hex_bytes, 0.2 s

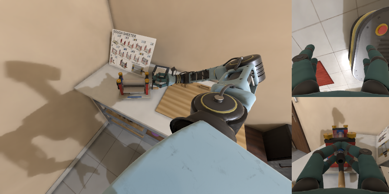R 58 439 494, -100 4 -2, -1 3 100, 0, tips 19 -2 130, 19 7 131, -19 17 130, -19 -16 130. L -238 981 -249, 0 100 0, 72 0 70, 112, tips 19 66 131, 19 -66 131, -19 -66 131, -19 66 131. Base. Head -44 52. Camera 1355, 0 78 62, 100 0 0

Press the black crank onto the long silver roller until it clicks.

8067FC837800800800FFF800800800800800800800800800800800800800800800800800800000800800800800800800800800800800800800800800800800800
